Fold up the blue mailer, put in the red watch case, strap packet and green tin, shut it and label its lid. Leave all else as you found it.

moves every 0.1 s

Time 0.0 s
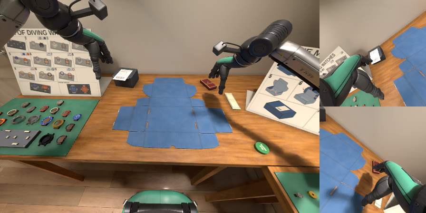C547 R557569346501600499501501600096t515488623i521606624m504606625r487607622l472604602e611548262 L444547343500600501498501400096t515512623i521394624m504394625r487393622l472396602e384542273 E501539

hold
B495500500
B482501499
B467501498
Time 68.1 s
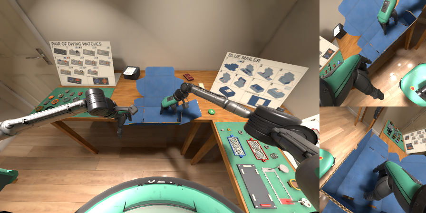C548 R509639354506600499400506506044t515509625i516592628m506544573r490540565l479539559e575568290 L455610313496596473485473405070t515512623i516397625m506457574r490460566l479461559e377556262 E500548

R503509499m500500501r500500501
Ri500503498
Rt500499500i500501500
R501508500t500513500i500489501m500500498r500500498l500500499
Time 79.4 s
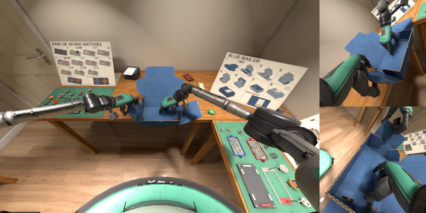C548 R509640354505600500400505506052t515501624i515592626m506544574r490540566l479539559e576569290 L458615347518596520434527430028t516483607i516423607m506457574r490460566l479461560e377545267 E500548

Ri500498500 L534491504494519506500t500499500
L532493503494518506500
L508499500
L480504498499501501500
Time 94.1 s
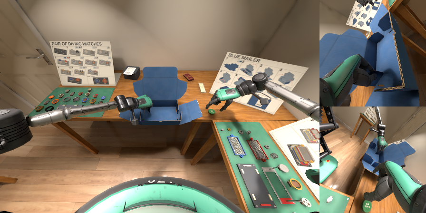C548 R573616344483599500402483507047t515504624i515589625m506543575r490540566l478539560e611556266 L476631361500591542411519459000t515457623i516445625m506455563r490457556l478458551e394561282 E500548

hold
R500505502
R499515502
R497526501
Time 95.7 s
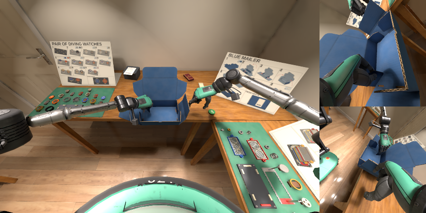C548 R549616347497600500400497507047t515506624i515592625m506543575r490540566l478539560e606557273 L476631361500591542411519459000t515457623i516445625m506455563r490457556l478458551e394561281 E500548

R466489509t500505500i500492501m500500499l501500499
R460496511t500512500i501485501m500500497r500501498l501500497
R459502512t501522498i502478499r500500497
R463506510500500499500t501520497i502482497m500500497r500500497l501500497 L499508500
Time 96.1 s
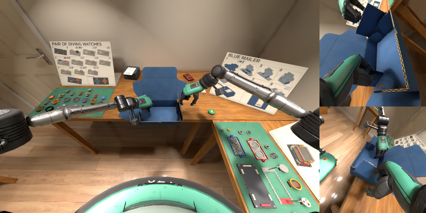C548 R533613351500600500400500507018t516523624i517569625m506543572r490540563l479539557e599558280 L476631361500591542411519459000t515457623i516445625m506455563r490457556l478458551e394561281 E500548

R469510506500500497500t500493500i499508500m500500502r500500502l500500502e482501515 L500504502499500500500
R474513503500501494500t499488501r500500502l500500502 L501501504500500500500
R480515502501501493500i497517501
R483516500501500493500i497513500r500500501l500500501 L500501502
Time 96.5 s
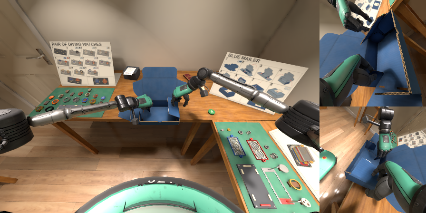C548 R523618352508600500401508508029t515515624i515575625m506543574r490540565l479539559e591559286 L476631361500591543411519459000t516457623i516446625m506455563r490457556l478458551e394561281 E500548

R489517500500500492500i498513500
R494518500500500492500i499512500
R498518500500500492500
R502519499500500493500
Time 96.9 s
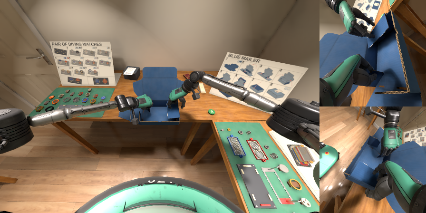C548 R521623353517598501402517508033t515515624i514582624m506543574r490540566l479539559e587560289 L476631362500591542411519459000t516457623i516446625m506455563r490457556l478458551e395561282 E500548

R506519499i500504501
R509522499
Ri501504502
hold
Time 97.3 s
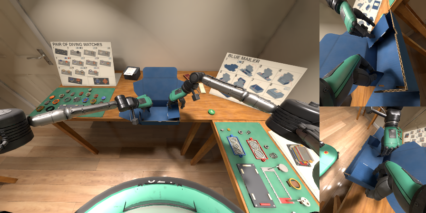C548 R521624354516599502402516508033t515515624i514582625m506543574r490540566l479539559e587560289 L476631362500590543411519459000t516457623i516446625m506455563r490457556l478458551e395561283 E500548

hold
R506517500i501503501 Lt502478490i507531481
R504513501
R501509502498500494500i501502501
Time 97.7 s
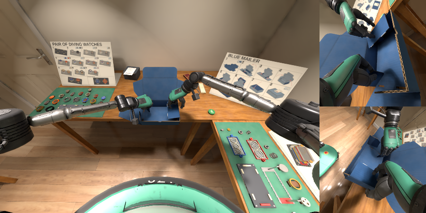C548 R521623354517599502402516508032t515515624i515581625m506543574r490540566l479539559e587560289 L476631362500590543411519459000t515458623i516446625m506455563r490457556l478458551e395561282 E500548

R500506503
R501506502
L500500502
L499500502
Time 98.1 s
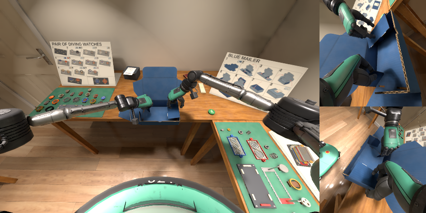C548 R520623354519598501402519507032t515515624i516579626m506543574r490540566l479539559e585560290 L476630362500591542411519459000t516458623i516446625m506455563r490457556l478458551e395561282 E500548

L499500503
L499500503
Ri499503500
L499501502
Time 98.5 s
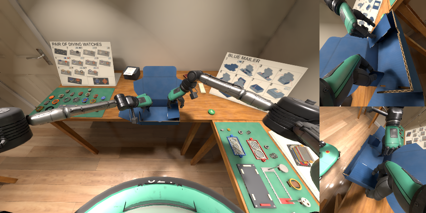C548 R520623354520598501402519507032t515515624i516580626m506543574r490540566l479539559e585560290 L476630362500591542411519459000t516458623i516446625m506455563r490457556l478458551e394560282 E500548

Ri498503500
hold
hold
R503508500
R503509499
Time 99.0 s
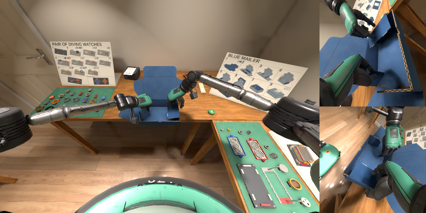C548 R520623354520598501402519507032t515515624i515579626m506543574r490540566l479539559e585560290 L476630362500591542411519459000t516458623i516446625m506455563r490457556l478458551e394560282 E500548

R504511499i499503500
R504512498499501498500
R505514499
R507516499499501498500
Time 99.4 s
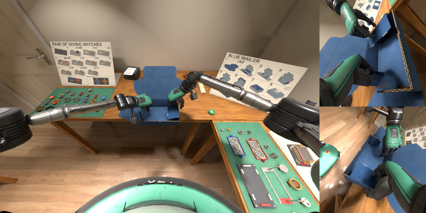C548 R520624353519598501402519508031t515515624i514579625m506543574r490540566l479539559e586560290 L476630362500591543411519459000t516458623i516446625m506455563r490457556l478458551e394560282 E500548

R508518499i500504500
R509519499
R508519500
R508519500i501504501
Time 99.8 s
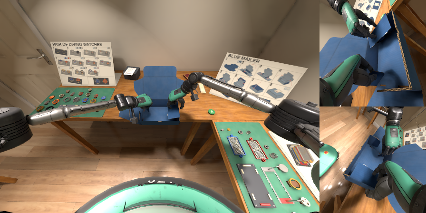C548 R521624354517599502402517508032t515515624i514579624m506543574r490540566l479539559e586561289 L476630363500590543411519459000t515458623i516446625m506455563r490457556l478458551e395560283 E500548

Ri501504502
hold
Ri501504502
R505513500
R500504502
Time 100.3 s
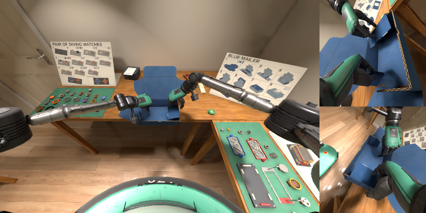C548 R521624354517599502402516508031t515515624i515579625m506543574r490540566l479539559e586561289 L476630363500590543411519459000t515458623i516446625m506455563r490457556l478458551e395560283 E500548

R498500501498503496500t500497500i501508501
R499500499499509498500
R502501497500515500500t500495500i500509500e511496495
R504501495500517500500
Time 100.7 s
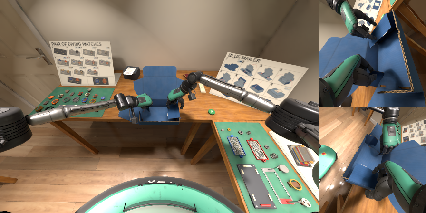C548 R520624352518598498404518519039t515512624i516587626m506543574r490540566l479539559e587560288 L476629362500591542411519459000t515458623i516446625m506455563r490457556l478458551e394560282 E500548

R504500494500517501500t500495500i500507499
R503501494499516502500
R502501494500516502500t500495500i500505499
R502500494500516502500i500503500
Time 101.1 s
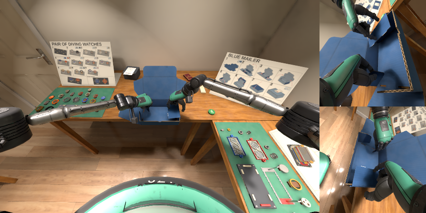C548 R521624350516599494410517541047t515506624i516594625m506543574r490540566l479539559e592559285 L476630362500591542411519459000t515458623i516446625m506455563r490457556l478458551e394560282 E500548

R501500494500516502500t500495500i500504500
R500501494500516502500i500502500
R500501493501516501500t500495500i500503500
R499501493501516501500i499502500
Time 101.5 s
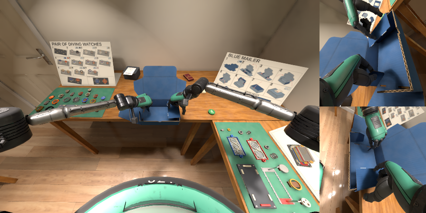C548 R521624347512599492420514558054t515502624i516598625m506543574r490540566l479539559e596560281 L476630362500591542411519459000t515458623i516446625m506455563r490457556l478458551e394560282 E500548

R499501493501517502500t500494500i499503500
R498501493501517502500t500496500
R498501493501516502500t500495500i499503499
R497501493500516501500
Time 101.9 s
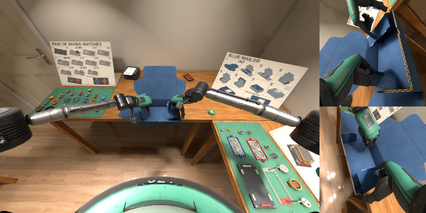C548 R520624344507599492437511577063t515495624i515603625m506543574r490540566l479539559e599561278 L476630362500591542411519459000t515458623i516446625m506455563r490457556l478458551e394560282 E500548

R497501493500516501500t500496500i499503499e501502498
R496501493501516501500t500497500i500501500
R497502494502515502500t500497499i500501499
R497503495504512502500
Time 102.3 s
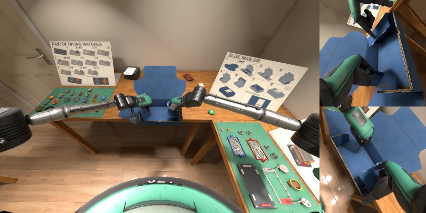C548 R518624341503600493455508589069t515491624i515606623m506543574r490540566l479539559e599563277 L476629362500591542411519459000t515458623i516446625m506455563r490457556l478458551e394560282 E500548

R498504496506509502500i500499500 Lt501478490i507531481
R498505496507507502500
R498506497508507503500
R499507497510506504500
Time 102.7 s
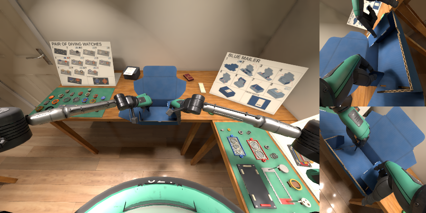C548 R517625340500600501464499593069t515489623i515604624m506543574r490540566l479539559e600566274 L476629362500591542411519459000t515458623i516446625m506455563r490457556l478458551e394560282 E500548

R499507498509504504500
R500504499506502502500
R500502500
R500501500500500500500
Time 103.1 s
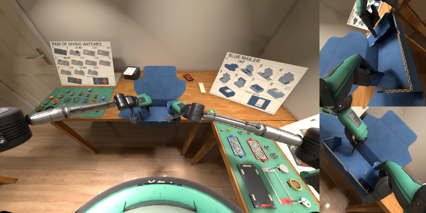C548 R517627340496599512469487594069t515489623i515603624m506543574r490540566l479539559e601568271 L476629362500591542411519459000t515458623i516446625m506455563r490457556l478458551e394560282 E500548

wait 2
Ri500503499
hold
Rt500502501i499500500
R500501502
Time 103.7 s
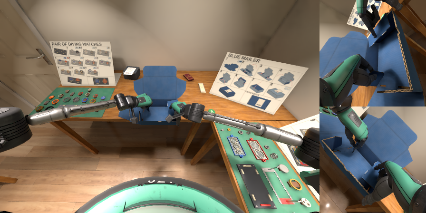C548 R517627339496599512469488594070t515489623i515605624m506543574r490540566l479539559e601568271 L476629362500591542411519459000t515458623i516446625m506455563r490457556l478458551e394560282 E500548

R500502503t500503501i499500500
R499502504t500504500i500496501
R499502504t500504501i500497501
R499501504t500513502i500487503m500500498r500500498l500500499
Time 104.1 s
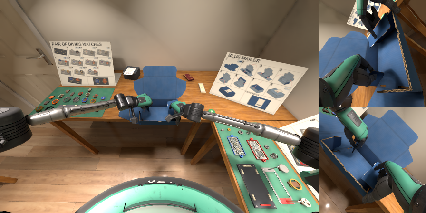C548 R516627341496599512469487594064t515494624i515602625m506543574r490540566l479539559e600569271 L476629362500591542411519459000t515458623i516446625m506455563r490457556l478458551e394560282 E500548

R500502504t501523502i501478504m500500497r500500497l500500497
R500501504499500500500t502534499i502467502m500500497l501500497
R499501504498500499500t502528498i502472500m500500497r500500497l501501497
R499500504t501520496i501481497m500500497r500500497
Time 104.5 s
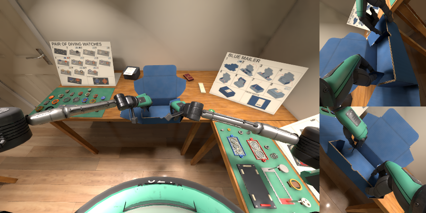C548 R516628342497599511469489594019t516523625i516571628m506544570r491540563l479539556e599569272 L475630362500591542411519459000t515458623i516446625m506455563r490457556l478458551e394560282 E500548

R499501503t502535489i503467487m500500497l500500498
R500501502499500500500t501524493i502479492m500500497r500500497l500500498
R500501502498500500500t500509498i501495498m500500497l500500498
R501502501497500500500t499500500i500503501m500500497r499501497l500501498
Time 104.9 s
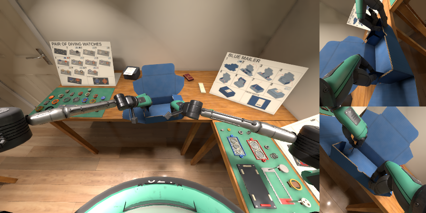C548 R516628342497600509469491595000t516540622i517554623m506544567r491540559l479540554e599569273 L475630362500591542411519459000t514458623i516446625m506455563r490457556l478458551e394560282 E500548

R501504501496500499500t499499500i499505501m500500497l500501498
R502505501495500498500t499497501i499505501m500501498r500501499l500501499
R503505502495500498500t499499501i499503501m500501501r500501500l500500501
Rt500486502i499510502m500499507r500499506l500499505
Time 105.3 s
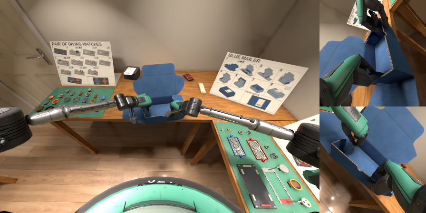C548 R517629342499600504469496595000t515537623i516559624m506544564r490541557l478541552e598568274 L476630362500591542411519459000t514458623i516447625m506455563r490457556l478458551e394560282 E500548

R502502501498500500500t500479501i499514501m500499507r500499507
Rt500478501i499517501
Rt500482500i500517500m500500502r500500504l500500502
Rt500485500i500517500m500500502r500500505 L500500500500500500500
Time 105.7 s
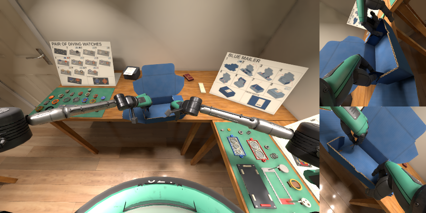C548 R517630343499600501469498595032t515513625i515578626m506543571r490540564l478540557e598568275 L475630362500591542411519459000t514458623i516447625m506455563r490457556l478458551e394560282 E500548

Rt500487500i500514500m500500503l500500502
Rr500501503
Rl501499501
hold
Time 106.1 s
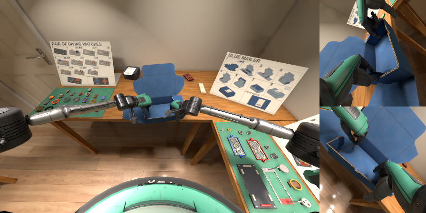C548 R517630343499600501469498595052t515500625i515592626m506543574r490540569l479539559e598568275 L475630362500590543411519459000t514458623i516447625m506455563r490457556l478458551e394560282 E500548

Rr499500500
R501499499 L501501499
R501499497r499500499 L502501498
R501499497 L502501498499501499500
Rr500500498
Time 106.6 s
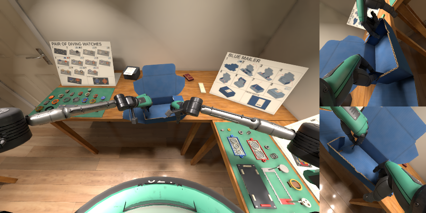C548 R518630342499600501469498595052t515500625i515592626m506543574r489540568l479539559e598568274 L476630362500591542411519460000t514458623i516447625m506455563r490457556l478458551e394560281 E500548

hold
Rr501500498 L500501499t504478490i507531481
Rr501500498
hold
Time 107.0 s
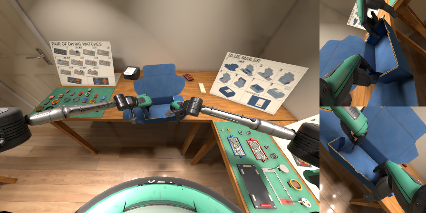C548 R518630342499600501469498595052t515500625i515592626m506543574r490540566l479539559e598568274 L476630361501591542411519460000t515458623i516447625m506455563r490457556l478458551e394560281 E500548

R500500499
R500499498r500500499
R500499498
hold
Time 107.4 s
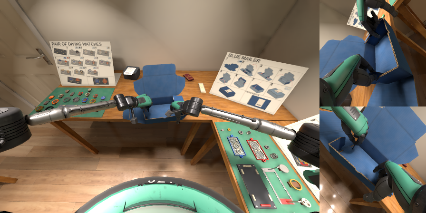C548 R518629341499600501469498595052t515500625i515592626m506543574r490540565l479539559e599568274 L476630361501591542411519460000t515458623i516447625m506455563r490457556l478458551e394560282 E500548

hold
R498479500501498500500t500503500i500497500r500500501 L501504499
R497461501501495500500t500509500i500492500 L501508498
R501461505502489501500t500511500i500489500 L501508498
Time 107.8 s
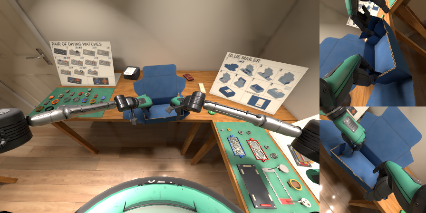C548 R517622341499600502466497594047t515504625i515589626m506543574r490540566l479539559e600565274 L476631361501591542411519460000t515458623i516447625m506455563r490457556l478458551e394560281 E500548

R506477508501484502500t500510500i500491500 L500506499
R510489511502481502500t500507500i501494500r500500499
R512494512502480502500t500499500i500499500r499500500
R513498511502480502500t500499500i500497500
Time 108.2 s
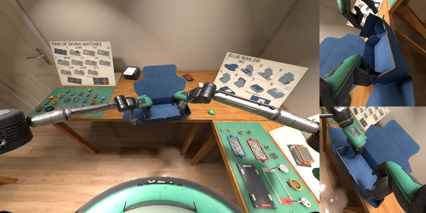C548 R521615345495600504441494581034t515512625i515579626m506543574r490540566l479539559e604559273 L476631361501590543411520460000t514458623i516447625m506455563r490457556l478458551e394561281 E500548

R512497511502480503500t501510499i501487498m500500498r500500499l500501499
R512497511502480503500t500501500i500500499m500500501r501500500l500501500
R511497512502480502500t499500500i500505500m500500501l500500501
R512498511502481502500t499497500r500500501
